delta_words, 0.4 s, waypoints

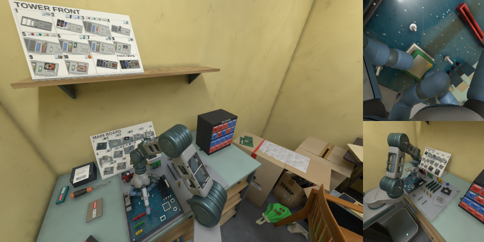R -221 702 399, -2 97 -24, -87 -14 -47, 26, tips 0 -31 129, 124 0 138, 0 14 135, 23 0 98. Base. Camera 739, 0 48 88, 100 0 0

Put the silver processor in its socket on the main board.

R down 2 tipaway 0 close 15t500501499i500500500m500495497r500500500 B500500500
